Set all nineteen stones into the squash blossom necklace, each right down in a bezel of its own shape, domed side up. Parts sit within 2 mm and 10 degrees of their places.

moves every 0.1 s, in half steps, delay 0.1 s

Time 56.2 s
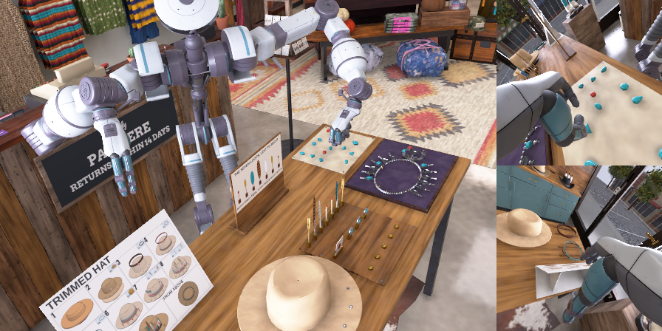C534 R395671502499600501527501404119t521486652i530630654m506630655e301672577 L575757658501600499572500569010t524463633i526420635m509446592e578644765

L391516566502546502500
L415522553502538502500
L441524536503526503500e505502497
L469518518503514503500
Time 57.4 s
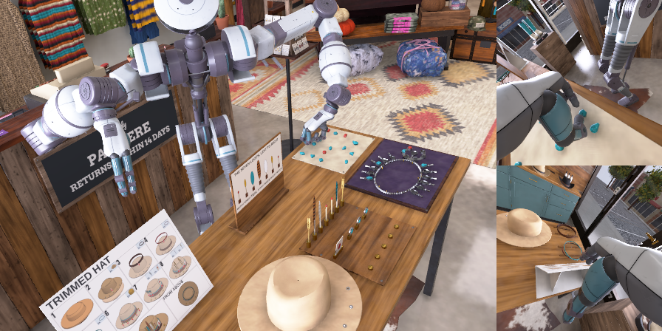C534 R395671502499600501527501404119t521486652i530630654m506630655e301671577 L551765673499600500591500542010t524463634i526420635m509446592e575641768

L500510502i500505500
Li500505500
Lt500502500i500502500
Lt500501499i500502499m500500499
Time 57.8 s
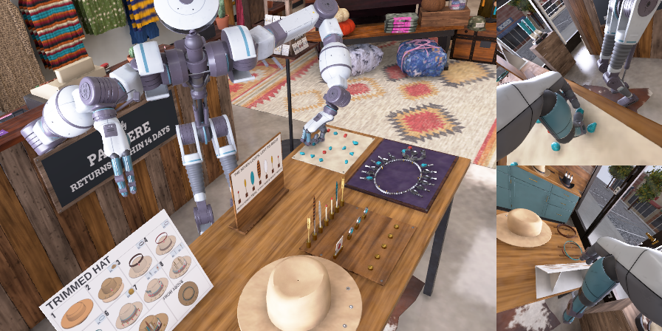C534 R395671502499600501527501404119t521486652i530630654m506630655e301671577 L551767674499600500591501542002t524457634i526425636m509446592e576642767

Lm500500497
Lt500498499i500503499m500501496
Lm500500496
L500498500m500500496
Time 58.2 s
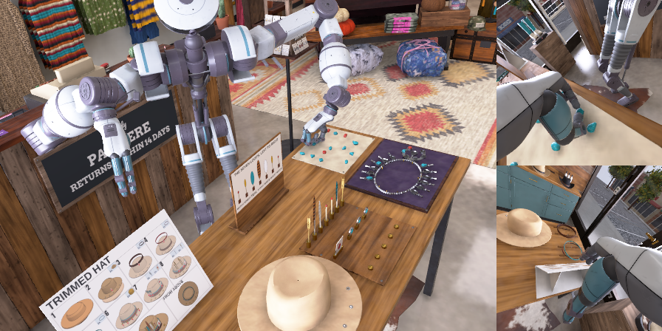C534 R395671502499600501527501404119t521486652i530630654m506630655e301671577 L551767674499600500591501542002t524459633i527426635m509446589e576642767

L500488500
L504476499t500497499m500499497
L519458488500498502500
L537450471500494502500
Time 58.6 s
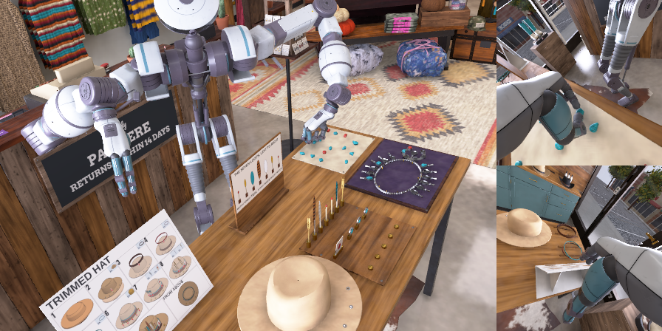C534 R395671502499600501527501404119t521486652i530630654m506630655e301671577 L552763674499600500591501542002t524459633i527426636m509445585e575641768

L566464449500490500500
L593488432500486500500e530528464
L603500422500486500500e539534451
L605502423500486500500e538534449
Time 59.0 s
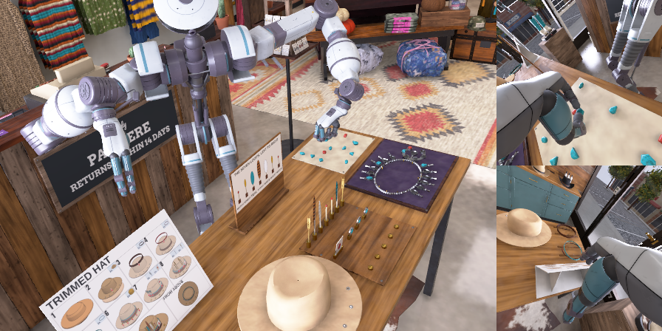C534 R394671502499600501527501404119t521486652i530630654m506630655e301671577 L567757663498600500587501549002t524458633i527426636m509445584e577643766

L603500424500486498500
L602500426500484498500
L603498424498484498500
L602502426498486498500
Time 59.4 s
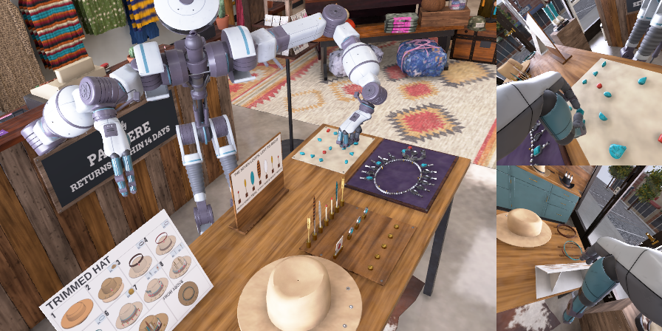C534 R395671502499600501527501404119t521486652i530630654m506630655e301672577 L589757647498600500581501558002t524458633i527426636m509445584e585649754

L602502426498486498500
L603502424498484498500
L603500424500484498500
L601500424501486496500
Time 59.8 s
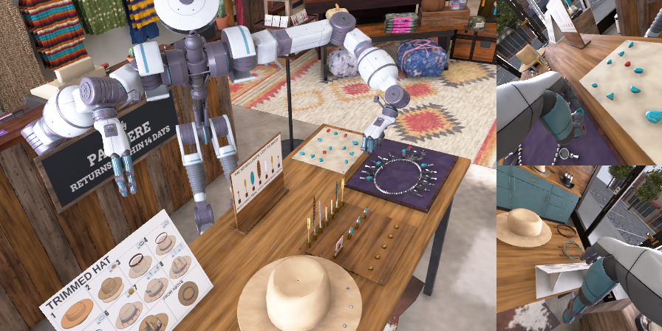C534 R395671502499600501527501404119t521486652i530630654m506630655e301672577 L610757631498600499575502566002t524458633i527426636m509445584e592655739

L602500426501486496500
L602502426498484498500
L602502426498484498500
L602504426501486496500
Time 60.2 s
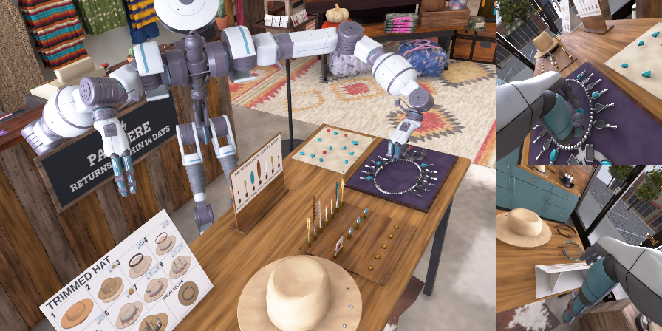C534 R395671502499600501527501404119t521486652i530630654m506630655e301672577 L632757616498600499567502574002t524458633i527426636m509445584e598661722

L603504424501486496500e511528386
L598506427501486496500e503526382
L579504439501488496500e498522397
L556508461501492496500
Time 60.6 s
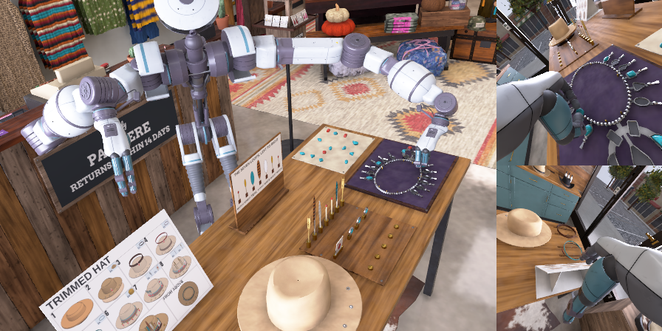C534 R395671502499600501527501404119t521486652i530630654m506630655e301671577 L653757601498600499560502580002t524458633i527426636m509445584e600667698

L531504480
L511502496501498496500
hold
hold
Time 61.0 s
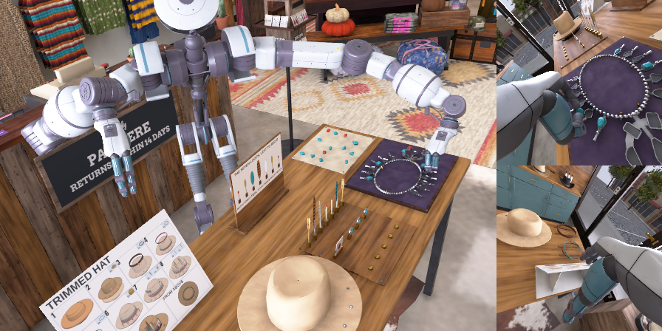C534 R395671502499600501527501404119t521486652i530630654m506630655e301671577 L658758597499600500558501582002t524458633i527426636m509445584e599670687

L493510505500500500500
L488518508502498502500
L490520510
L494514507500500502500
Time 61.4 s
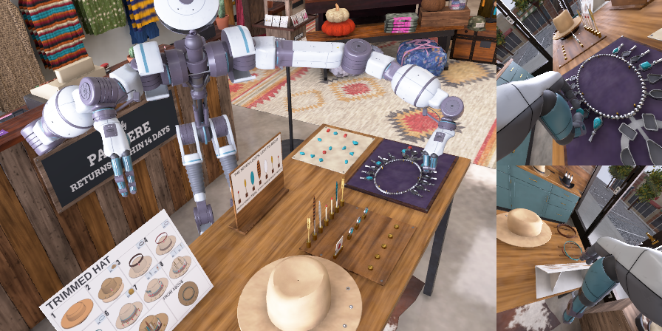C534 R395671502499600501527501404119t521486652i530630654m506630655e301671577 L656760598499600500557501582002t524458633i527426636m509445584e599670689

L497512503
L498510500
L498508498
L500508500
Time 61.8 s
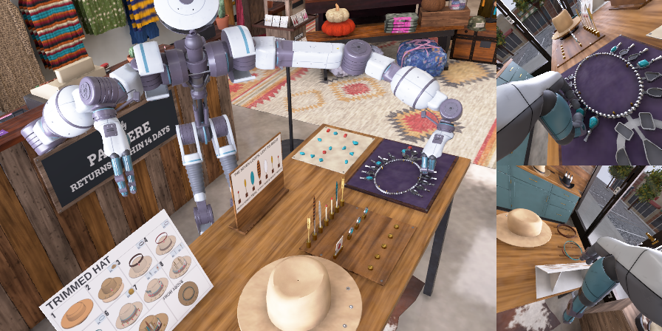C534 R395671502499600501527501404119t521486652i530630654m506630655e301671577 L656763599498600500557501582002t524458633i527426636m509445584e599671689

hold
hold
hold
hold
L500500500502500500500t501498500
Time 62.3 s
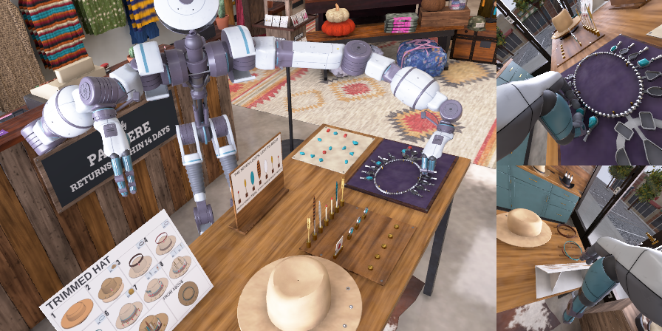C534 R395671502499600501527501404119t521486652i530630654m506630655e301671577 L656763599498600500557501582002t524458633i527426636m509445584e599672688

Lt500499500i500501500
Lt500501500i500499500
hold
L500498500t500502500i500498500
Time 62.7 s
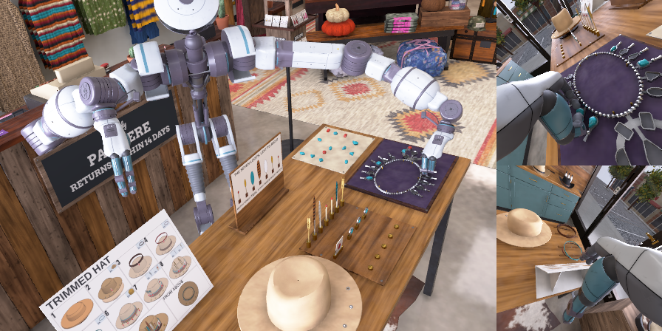C534 R395671502499600501527501404119t521486652i530630654m506630655e301671577 L656763599498600501557501582003t524459633i527426636m509445584e599672688

L500494500
L500486500t500502500i500497500m500500502
L498480502t500501500i500499500m500501505
L482474515500502500500t500501500i499498500m500501506
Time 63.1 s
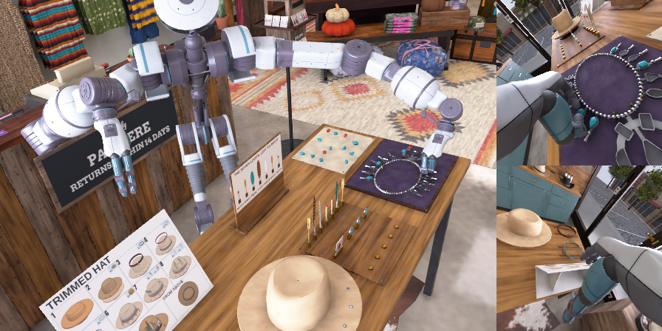C534 R395671502499600501527501404119t521486652i530630654m506630655e301671577 L656762599498600501557501582006t524461633i527423636m509445585e599671689

L462472533500504500500t500501500m500500505
L434480559500506500500m500500503
L411490579500510500500m500500502
L400498591500512500500
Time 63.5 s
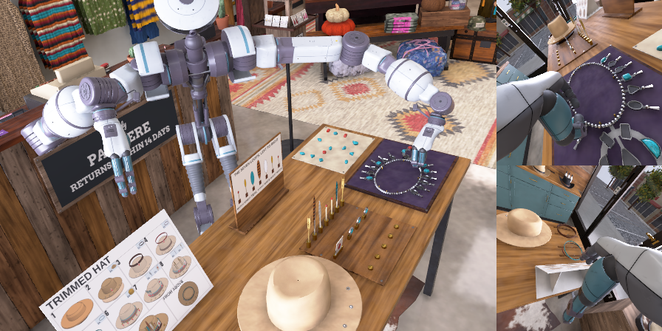C534 R395671502499600501527501404119t521486652i530630654m506630655e301671577 L646757607499600501560500580007t524461633i526422636m509446592e600666702

L399500588500512500500
L399502588500510502500
L397500586500510502500e473470605
L399500588502510502500e468474598
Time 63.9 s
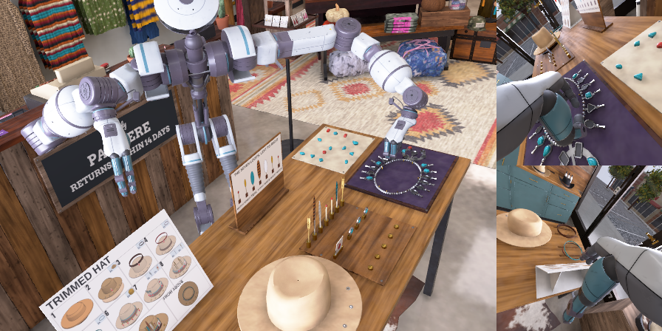C534 R395671502499600501527501404119t521486652i530630654m506630655e301671577 L624757625501600501566499575007t524462633i526422636m509446592e596658728

L397500588502512502500e466476591
L399502588502512502500
L399502588502512500500
L399502588502510500500
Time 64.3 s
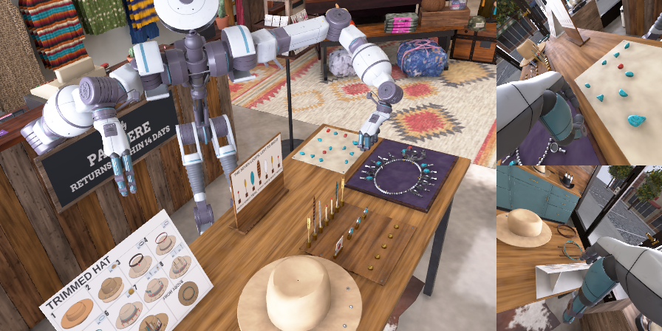C534 R395671502499600501527501404119t521486652i530630654m506630655e301671577 L603757643502600502572498570007t524462633i526422636m509446592e589652748

L399500588500510502500
L399502588500512502500e452470571
L399502588502512500500e448470570
L399508588502510500500
